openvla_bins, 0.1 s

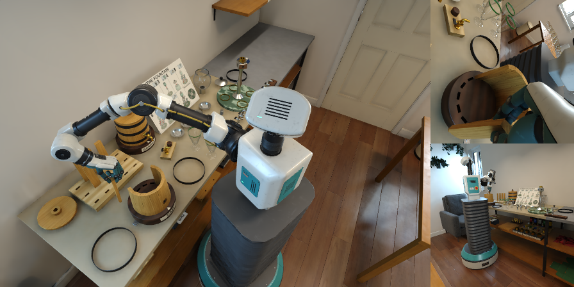R -410 142 973, 7 85 52, 86 -31 40, 9, tips 15 34 124, 21 58 126, 3 58 124, -10 40 66, -22 39 60. Base. Camera 1857, 3 -67 -74

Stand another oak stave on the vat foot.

135 128 128 128 131 133 0 128 128 128 128 128 128 128 128 128 128 128 128 128 128 128 128 128 128
